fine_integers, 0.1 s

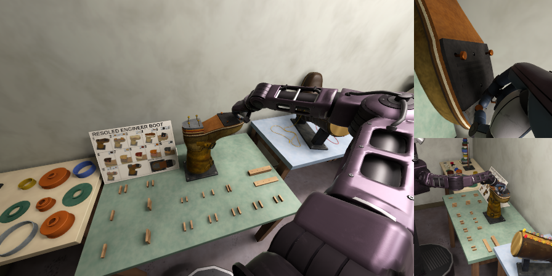R 515 -448 334, 12 -40 -91, 98 21 4, 0, tips 15 29 90, 16 46 92, 6 37 54, -8 35 49, -18 35 44. Base. Camera 124 -46 682, 66 -38 -65, -50 -87 0
51504,-44802,33397,17520,21415,-3383,27,1482,2905,9001,1612,4636,9160,560,3747,5412,-810,3522,4858,-1819,3467,4407,0,0,0

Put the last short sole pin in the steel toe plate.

51597,-44811,33577,18816,21690,-2285,0,1552,3123,8977,1602,4414,9111,559,3666,5597,-810,3522,5058,-1806,3420,4493,0,5,-3
